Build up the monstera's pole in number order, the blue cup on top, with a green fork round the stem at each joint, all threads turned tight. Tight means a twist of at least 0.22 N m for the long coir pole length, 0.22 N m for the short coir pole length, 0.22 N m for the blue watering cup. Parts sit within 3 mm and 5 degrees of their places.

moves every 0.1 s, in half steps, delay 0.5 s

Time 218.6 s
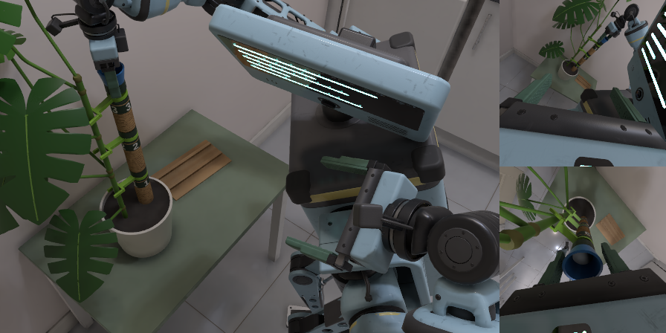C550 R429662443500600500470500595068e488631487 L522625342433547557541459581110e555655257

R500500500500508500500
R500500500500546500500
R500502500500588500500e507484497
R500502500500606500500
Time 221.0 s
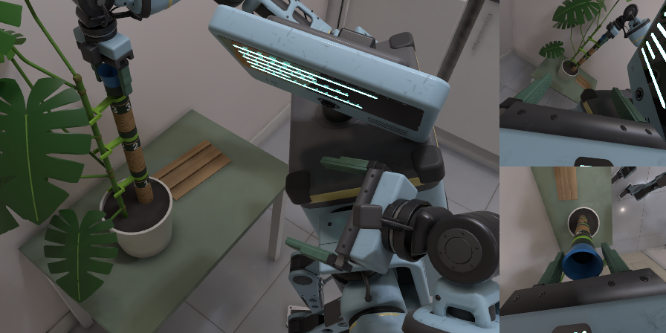C550 R429662443500600500582500442068e493622485 L522625342433547557541459581110e555655257

R500500500500390500500
R500500500500390500500e496508502
R500500500502390501500
R500500500502390501500
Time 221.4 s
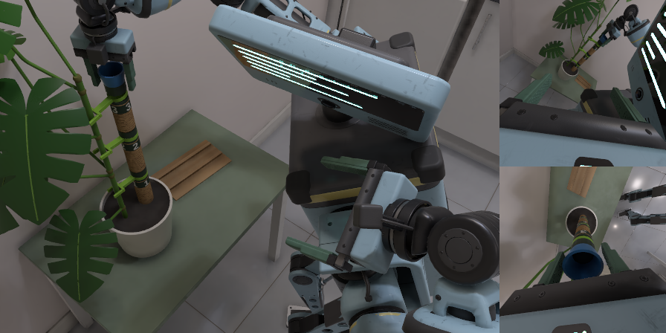C550 R429663443500600500600500503068e492625486 L522625342433547557541459581110e555655257

R500500500500390500500
R499500502499390502500
R500500500500398503500
R500502500502438501500
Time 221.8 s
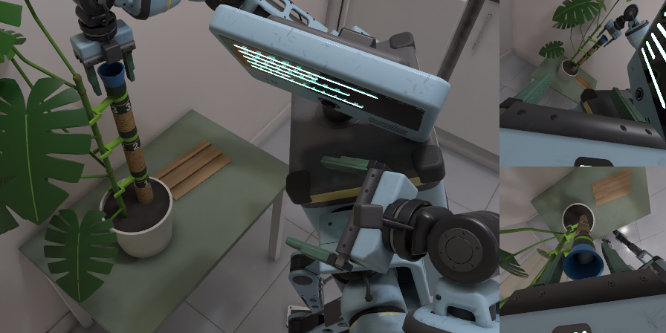C550 R429662443500600500565500576068e490627487 L522625342433547557541459581110e555655257

R500500500500478500500
hold
R500500500500500500483
hold
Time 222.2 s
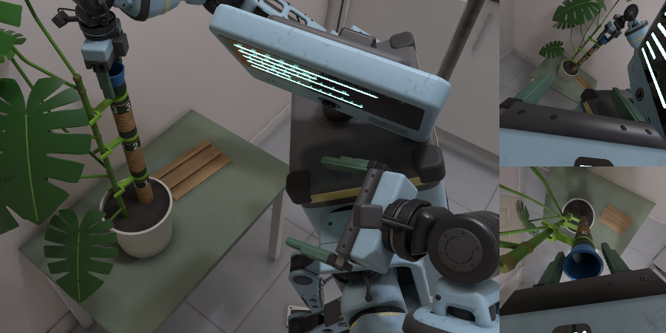C550 R429662444500600500488500599068e489630488 L522625342433547557541459581110e555655257

hold
hold
hold
R500500500500500500495
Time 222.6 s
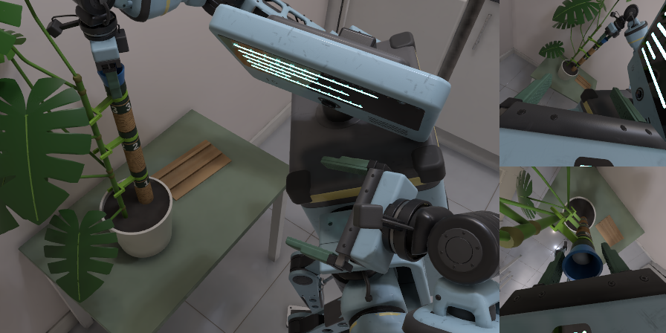C550 R429663443500600500470500595068e488631488 L522625342433547557541459581110e555655257

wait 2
R500500500500546500500
R500500500498592499500
R500500500498610499500e510482497
R500500500498610499500
R500500500498610499500
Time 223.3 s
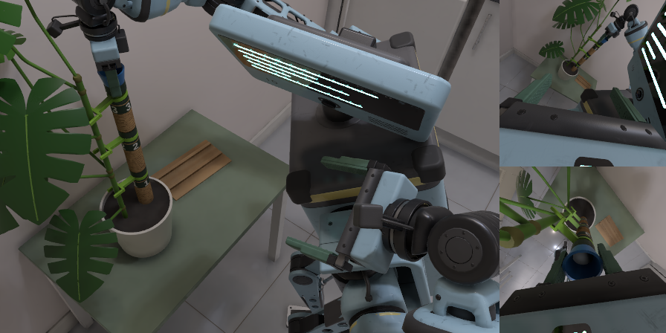C550 R429663443500600500470500595054e488631488 L522625342433547557541459581110e555655257

R500500500498610499500
R501500498498610499500
R500500497498610499500
R500500497498612499500
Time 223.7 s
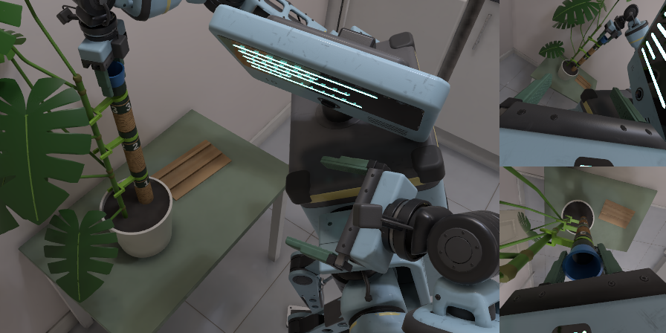C550 R429663443500600500543500590054e490628487 L522625342433547557541459581110e555655257

R498500499500610500500
R498500499500610497500
R498500499500602497500
R498500499501564498500
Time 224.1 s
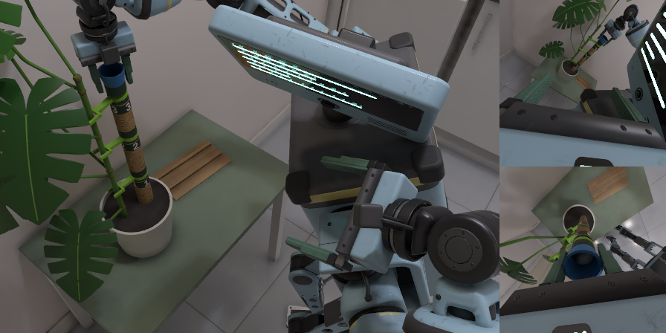C550 R429663444500600500596500529054e491625486 L522625342433547557541459581110e556655257

R498500499500524500514
hold
hold
hold
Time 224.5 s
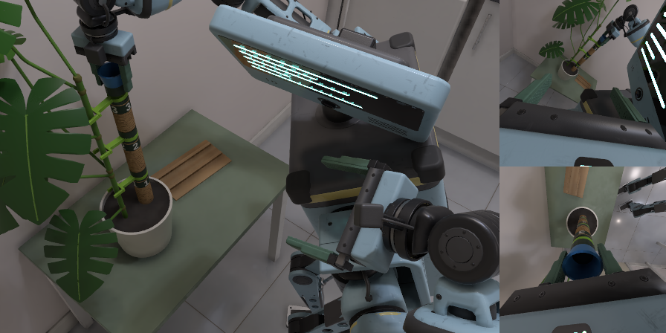C550 R429663444500600500587500451054e493623486 L522625342433547557541459581110e556655257

R502500501501492498500
R502500501500452500500e499500502
R500502500500412500500
R500502500500394500500
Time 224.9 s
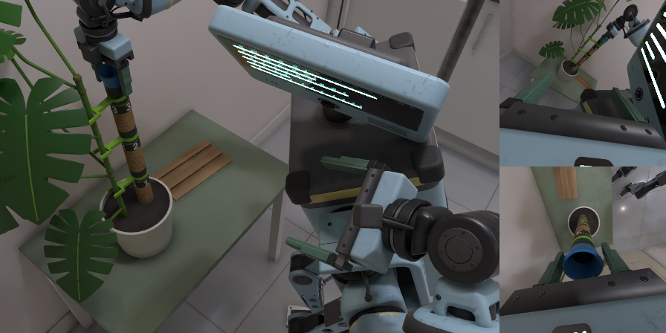C550 R429663443499600500581501441068e493622485 L522625342433547557541459581110e556655257

R500502500500390500500
R500498500500390503500
R500498500500392503500
R500500500502392501500
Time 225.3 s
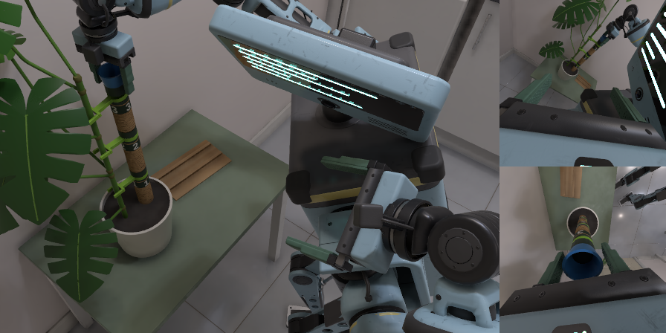C550 R429663443500600500596500472068e493623486 L522625342433547557541459581110e555655257

R500500500500390500500
R500500500500388500500e494510501
R499500502502390501500
R500500500500390503500
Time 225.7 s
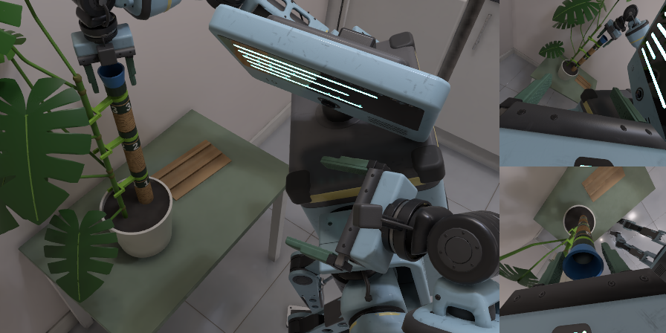C550 R429663443500600500585500552068e491627487 L522625342433547557541459581110e555655257

R500500500499398502500
R500500500500436500500
hold
hold
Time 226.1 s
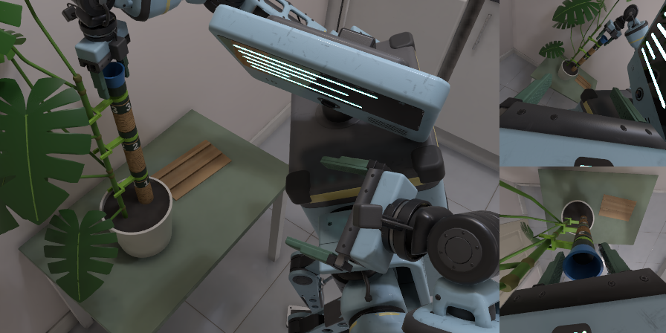C550 R429663443500600500519500598068e489629487 L522625342433547557541459581110e555655257

R500500500500500500483
hold
hold
hold
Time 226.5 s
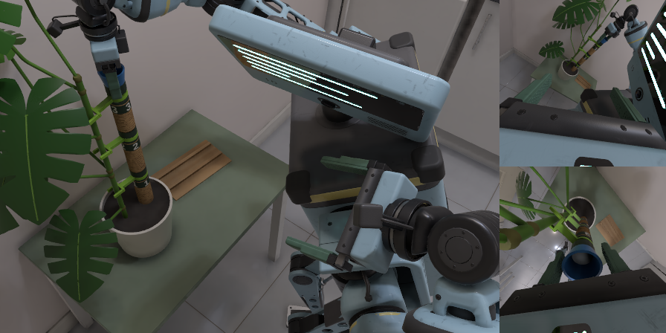C550 R429663443500600500470500595068e488631488 L522625342433547557541459581110e555655257

R500500500500508500500
R500502500500546500497
R500502500500588500497
R500502500500606497497e508484496
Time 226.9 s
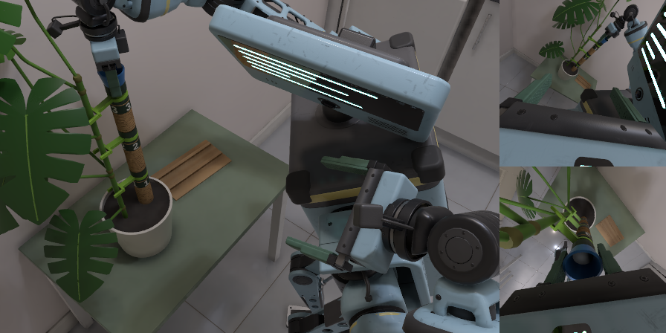C550 R429663443500600500470500595054e488631488 L522625342433547557541459581110e555655257

R500502500500610497500
R500502500500610500500
R500502500500610500500
R501502498500610497500
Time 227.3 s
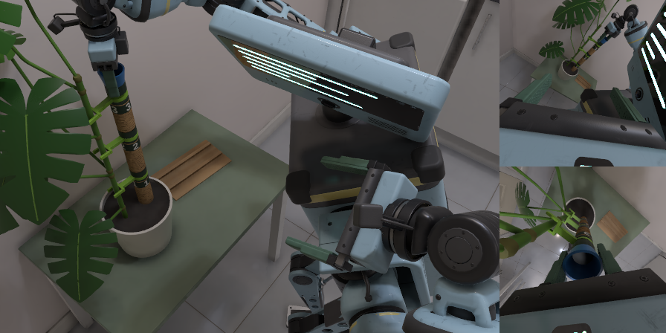C550 R429663443500600500503500600054e489630488 L522625342433547557541459581110e555655257

R501502498498608499500
R500502497498608499500
R498502499500610497500
R498502499500612497500e510484493
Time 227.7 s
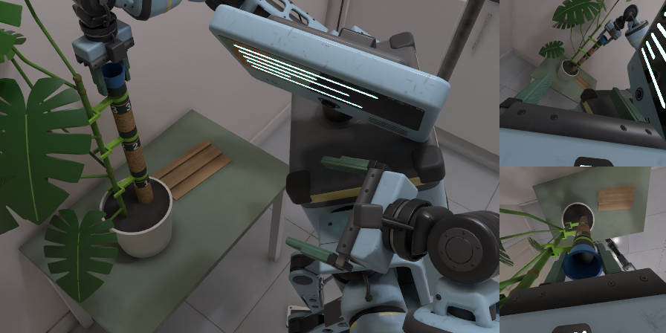C550 R429663444500600500576500564054e491627487 L522625342433547557541459581110e555655257

R500502497500602497500
R498502499501564498500
R498502499500522500514
hold
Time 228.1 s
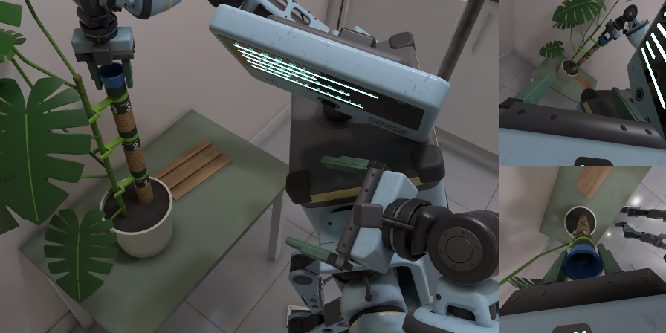C550 R429663444500600500599500487054e492624486 L522625342433547557541459581110e555655257

R500500500
hold
hold
hold
